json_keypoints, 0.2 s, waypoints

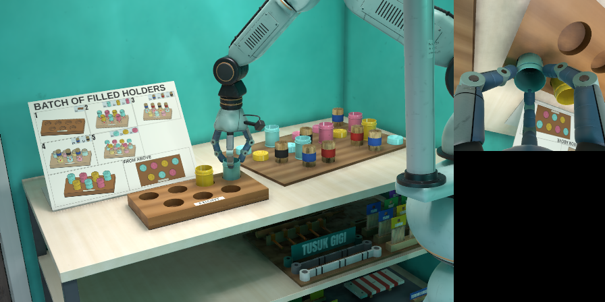R 474 341 84, 5 2 -100, 2 100 2, 41, tips 0 -28 146, 26 14 146, -24 14 146. Base. Camera -816 958 602, 86 -40 -33, -44 -90 -5
{"arm": {"points": [467.8, 338.7, 203.3, 473.4, 310.8, 82.8, 474.5, 372.0, 84.3], "thumb": [0.0, -28.0, 146.0], "index": [26.0, 14.5, 145.6], "middle": [-24.2, 14.3, 146.2]}, "base": [0.0, 0.0, 0.000]}

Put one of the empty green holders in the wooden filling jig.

{"arm": {"points": [471.4, 340.8, 198.7, 474.4, 318.4, 78.5, 475.2, 365.2, 79.0], "thumb": [0.0, -17.9, 142.5], "index": [14.5, 8.0, 141.0], "middle": [-11.1, 5.6, 141.2]}, "base": [-0.2, 0.0, 0.000]}
